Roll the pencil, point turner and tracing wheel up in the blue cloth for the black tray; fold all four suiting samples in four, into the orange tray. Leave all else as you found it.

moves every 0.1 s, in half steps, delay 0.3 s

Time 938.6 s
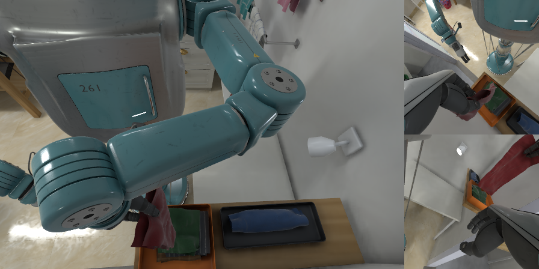C560 R425672279508600497595491469033t515523624i521570625m504570625e333615315 L484607264560580496580440496000t515462625i522451625m505452626e532566300

hold
hold
L496504500
L489506500501500497500e490488498
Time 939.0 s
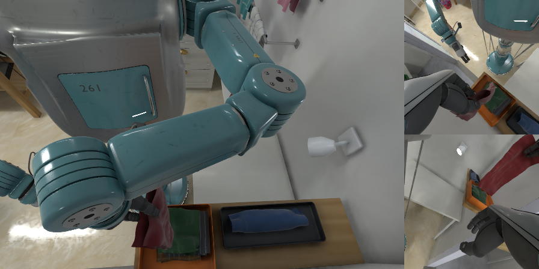C560 R425672279508600497595491469033t515523624i521570625m504570625e333615315 L484607264560580497580440496000t515462625i522451625m505452626e532566300

L486508502e488484497
L486508502e490488498
L487508501
L489508500499500498500
L494510501
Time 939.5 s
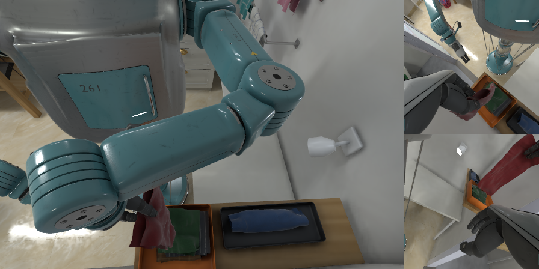C560 R425672278508600497595491469033t515523624i521570625m504570625e333615315 L482609264561579497579439496000t515462625i522451625m505452626e530564300

L496514500
L498514501
L500514500
L504516500
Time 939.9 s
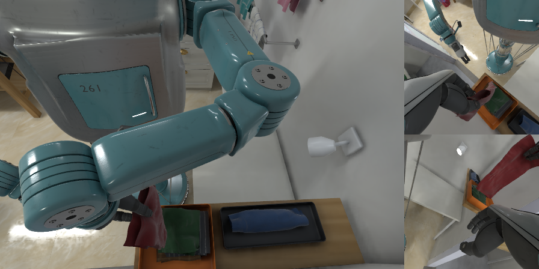C560 R425672279508600497595491469033t515523624i521570625m504570625e333615315 L480611264561579497579438496000t515462625i522451625m505452626e529564299

L509516500
L511516500500498500500
L513516501500496500500
L515516500
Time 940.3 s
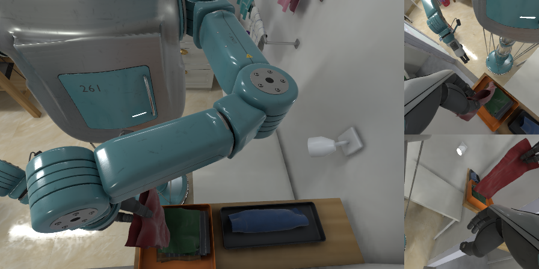C560 R425672279508600497595491469033t515523624i521570625m504570625e333615315 L481614264562579497579438496000t515462625i522451625m505452626e529566299

L515514500
L515514500
L517514499500498500500
L517514499
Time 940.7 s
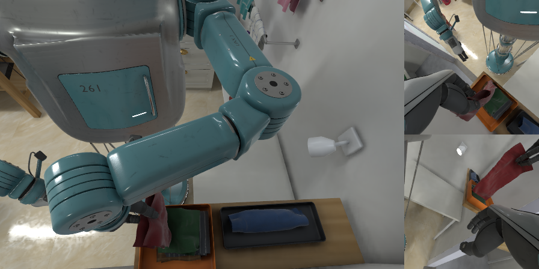C560 R425672279508600497595491469033t515523624i521570625m504570625e333615315 L483617264562579498579438497000t515462625i522451625m505452626e532568300

L517514499
L517514499
L516514502500498500500
L518514501
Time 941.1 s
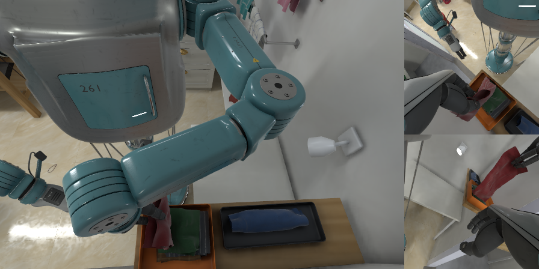C560 R425672279508600497595491469033t515523624i521570625m504570625e333615315 L487620264562579498579438498000t515462625i522451625m505452626e535570301

L522516499501498502500
L523516498
L524516500499500503500
L524516500499500503500
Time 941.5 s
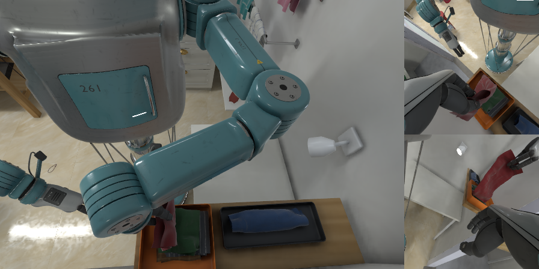C560 R425672279508600497595491469033t515523624i521570625m504570625e333615315 L491623264561579499579439499000t515462625i522451625m505452626e538571303

L524516500499498503500
L523516498501498502500
L523516498501500502500
L523516498502500504500
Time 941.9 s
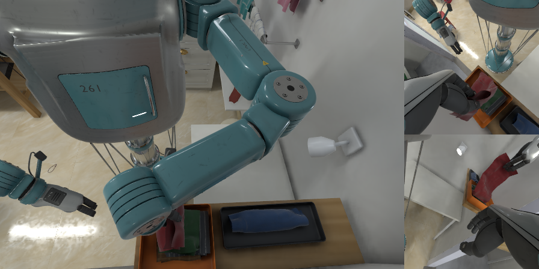C560 R425672279508600497595491469033t515523624i521570625m504570625e333615315 L496627264560580499580440499000t515462625i522451625m505452626e542573305

L522514499500498504500e519518513
L522514499
L522514499499498503500
L521514497500500504500
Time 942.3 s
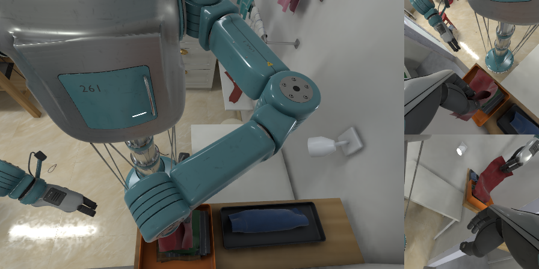C560 R425672278508600497595491469033t515523624i521570625m504570625e333615315 L501630264558581500581442499000t515462625i522451625m505452626e546576307

L519514498500500504500
L522514499
L522514499499498503500
L517516499500498504500
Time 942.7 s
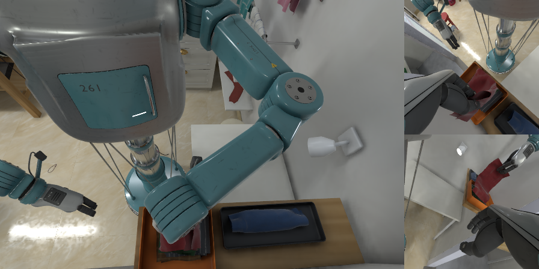C560 R425672279508600497595491469033t515523624i521570625m504570625e333615315 L505633264556583500583444500000t515462625i522451625m505452626e549578310

L513516499500498504500
L510516498500498504500
L512516497500498504500
L512516497500498504500
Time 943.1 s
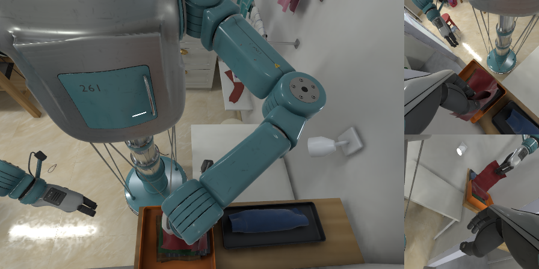C560 R425672279508600497595491469033t515523624i521570625m504570625e333615315 L509637264554584501584446502000t515462625i522451625m505453626e552580312

L510516498500500504500
L506510499
L502504499501500502500
L500500500
